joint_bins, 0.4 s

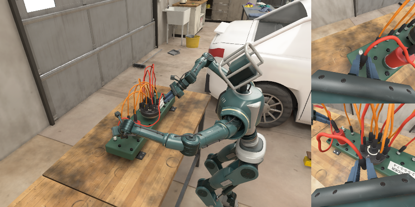R joints 120 12 -95 103 74 -61 59, 473 109 250, 63 41 -66, 64 -76 13, 18. L joints 106 65 -100 62 126 -60 -53, 619 448 189, 61 -43 -67, -65 -75 -11, 18. Torso joints 337. Base. Camera 2 1257 990, 36 -77 -53, -91 -41 -2

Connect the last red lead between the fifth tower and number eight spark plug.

117 124 120 117 79 138 183 0 105 110 139 113 156 167 140 0 130 128 128 128
